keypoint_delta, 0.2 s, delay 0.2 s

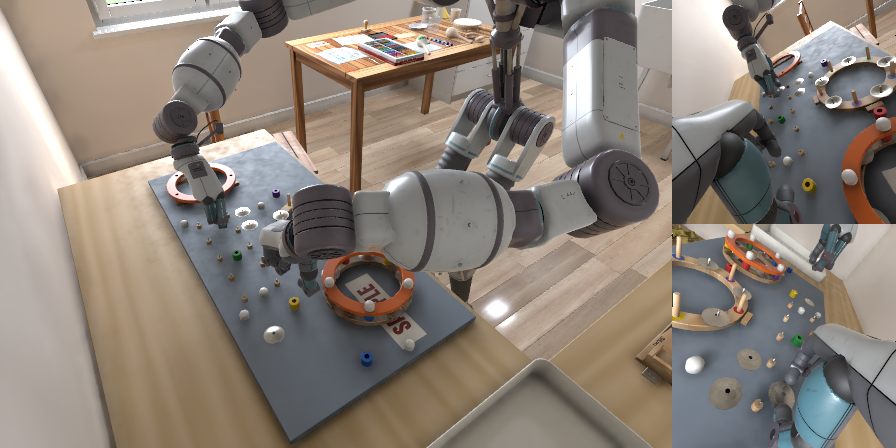R -303 636 771, 1 100 -1, 48 -2 -88, 17, tips 24 32 134, 26 83 135, 8 55 83. L -88 553 503, -2 100 2, 70 3 -72, 25, tips 24 -27 133, 25 -90 135, 8 -54 93. Base. Camera 1428, -1 64 76, 100 1 0

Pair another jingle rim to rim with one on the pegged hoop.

R545459486508500487490500511t501505498i501495498m500501496 L463538441496499498506500496t500500500i500500500m500500500 B500500500
